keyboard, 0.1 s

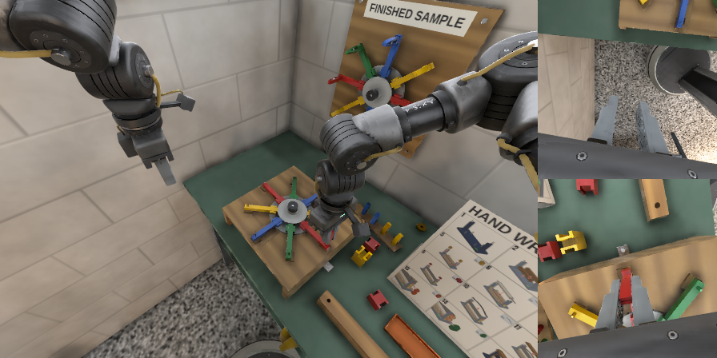R 156 516 275, 8 99 -11, -81 0 -59, 11. L -214 331 320, 0 100 0, 52 0 -86, 24. Base. Head 0 47. Camera 667, 0 73 68, 100 0 0

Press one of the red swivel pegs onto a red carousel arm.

R> f1 w1 x11
